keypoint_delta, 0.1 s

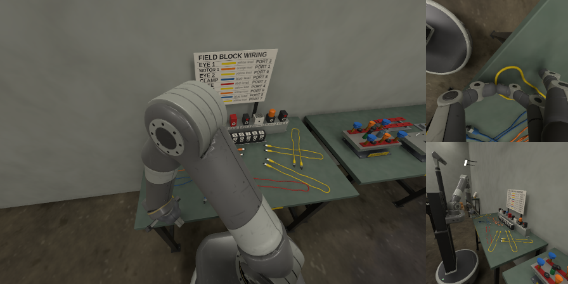R -191 805 284, -4 97 22, -73 -18 66, 0, tips 0 -12 158, 30 95 176, 0 7 161, -30 95 176. Base. Head -8 47. Camera 815, 0 73 68, 100 0 0

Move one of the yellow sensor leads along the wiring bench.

R501502500501500499501500500t500514490i500501500m500477483r500501500 B500500500
